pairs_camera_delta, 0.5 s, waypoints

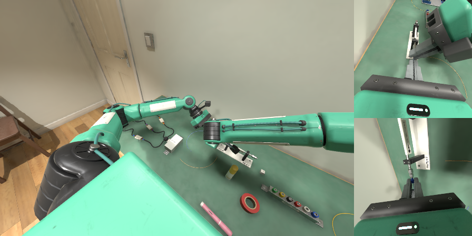R 214 102 613, 39 24 89, -49 87 -2, 8. L 189 82 631, 62 78 0, -65 52 -55, 1. Base. Camera 554, 0 -74 -68

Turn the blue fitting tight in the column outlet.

R: position x=-1 y=+2 z=+0 rotation rx=+11.5 ry=+6.9 rz=-6.8 grip=-3 | L: position x=+0 y=+0 z=+0 grip=+4 | base forward=+0 left=+0 turn_left=+0.0
